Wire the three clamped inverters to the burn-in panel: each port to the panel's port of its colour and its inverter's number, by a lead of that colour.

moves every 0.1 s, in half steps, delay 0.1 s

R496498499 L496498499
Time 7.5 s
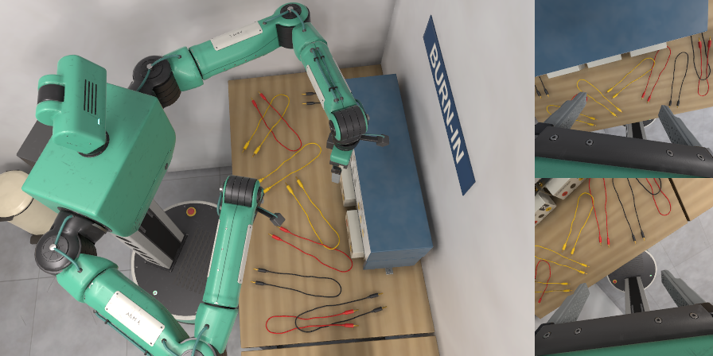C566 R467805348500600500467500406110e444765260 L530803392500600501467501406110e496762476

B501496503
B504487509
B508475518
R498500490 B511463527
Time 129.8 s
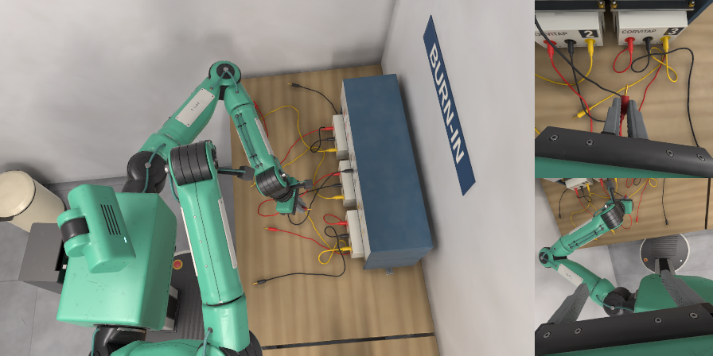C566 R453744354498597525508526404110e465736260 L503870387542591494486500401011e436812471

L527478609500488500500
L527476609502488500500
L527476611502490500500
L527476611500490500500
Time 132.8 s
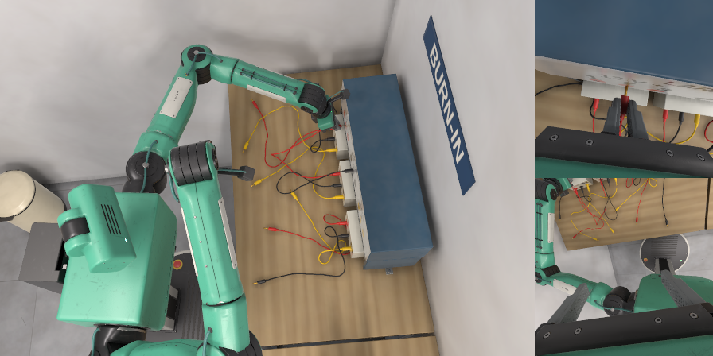C566 R453744354498597525508526404110e465736260 L533864453542591504508501400011e422805477

L535496500500500498500
L529496500
hold
L506496499
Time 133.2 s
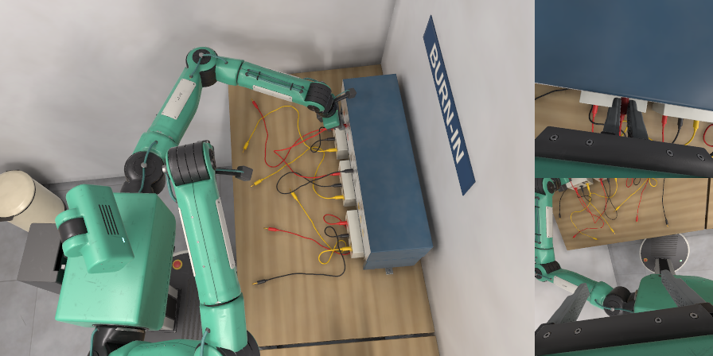C566 R452744354498597526508526404110e465736260 L536864453540592504508500400011e426806476

L496496499
L493496497
hold
hold
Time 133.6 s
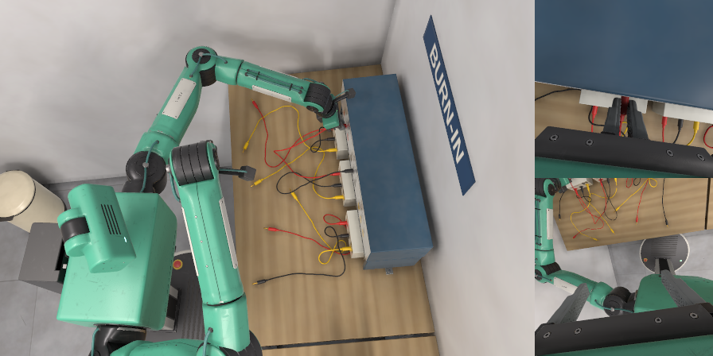C566 R453744354498597525507526404110e465736259 L537864453542591504508500400011e425805476

L497496495500502500517
hold
hold
L496496499
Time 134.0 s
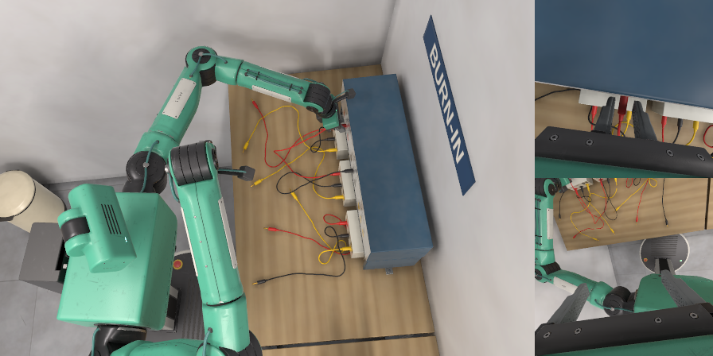C566 R453744354498597526508526404110e465736259 L536864453542591504508500400028e424805476

hold
L494490499
L487482499498496500500
L469470497495484503500
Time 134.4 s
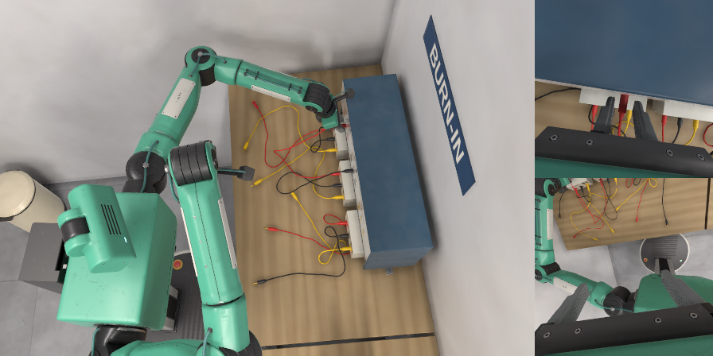C566 R453744354498597525508526404110e465736260 L535863453542591503508500400028e423805477

L447464494491470506500
L422468489486450511500
L408476482483432516500
L412492463484424518500
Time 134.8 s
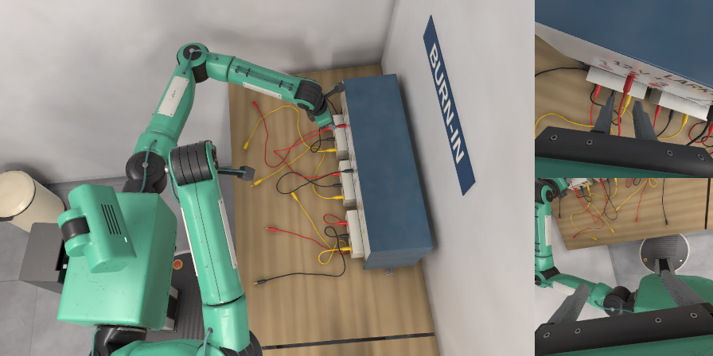C566 R452744354498597525508526404110e465736260 L522857451534594507537493407028e415802479

L425508441485422516500
L441526421489420515500
L452536404493418514500
L456540397497418513500e571518478
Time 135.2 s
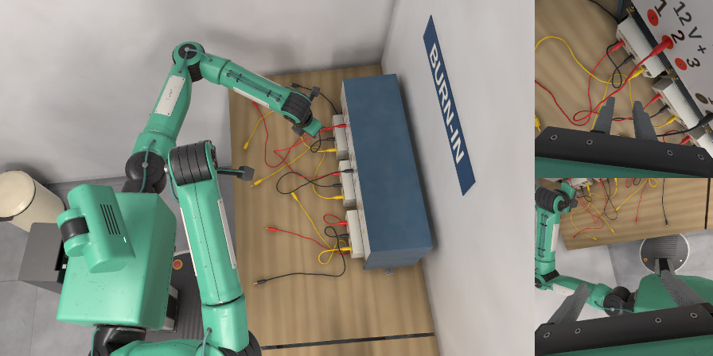C566 R453744354498597525508526404110e465736260 L508860438518597513583492445028e421805478

L455540400500420510500
L455540402504420507500
L455544403506422507500
L462556416505438505500
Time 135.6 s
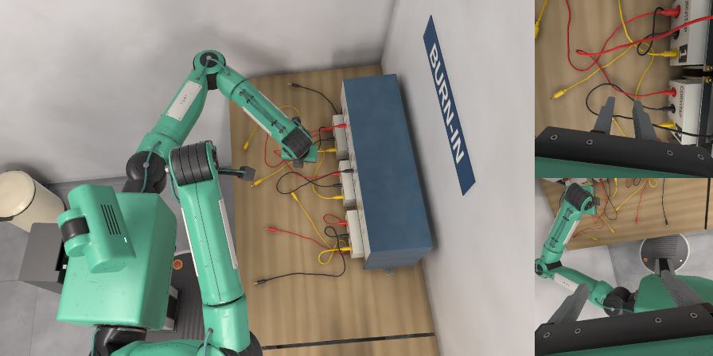C566 R453744354498597525508526404110e465736260 L499870417501598521600498501028e436810471

L471570435505456503500
L480576459504476501500e535530474
L489572478502490500500e519526483
L494552491
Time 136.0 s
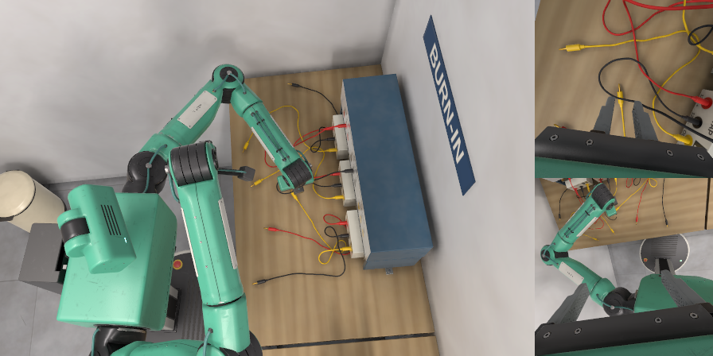C566 R453744354498597525508526404110e465736260 L494885405493597524596500529028e444818465

L495532497
hold
L499502496
hold
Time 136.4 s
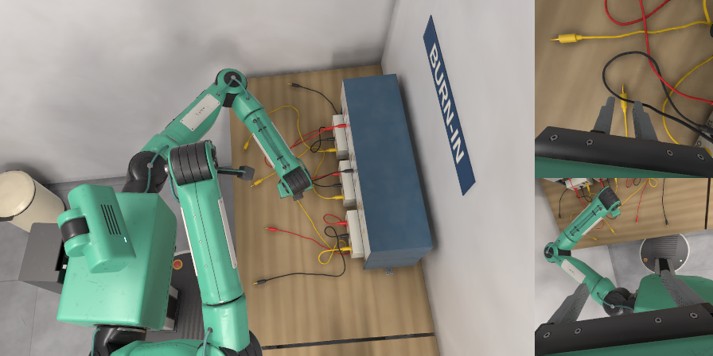C566 R453744354498597525508526404110e465736260 L493891404493597523595500530028e444820465

hold
hold
L506500488500500500492
L514504478
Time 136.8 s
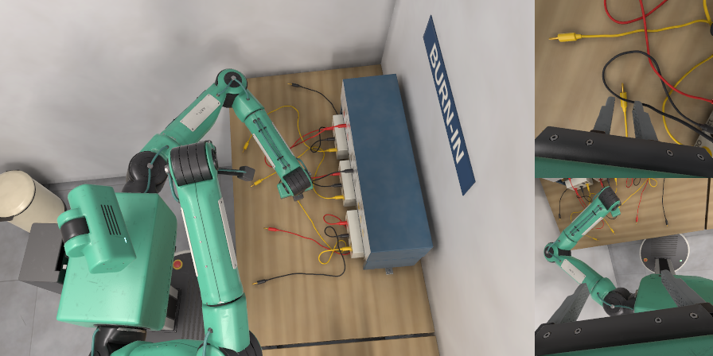C566 R452744354498597525508526404110e465736260 L494892403493597523596500530020e445820464

L518512469
L519522467500498500500
L513532477
L504538491
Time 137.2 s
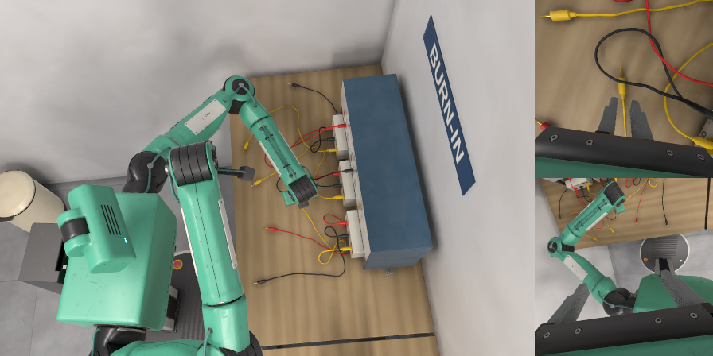C566 R453744354498597526508526404110e465736260 L498897397493597523595500530020e451824459

L500530498
L498516498
L493506506
L489500513
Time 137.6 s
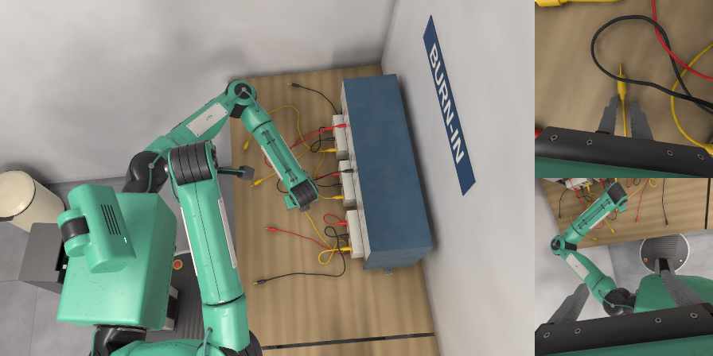C566 R453744354498597525508526404110e465736260 L498902398493597523595500530020e450826459

L486496520
L484496520
L486498518
L487498515
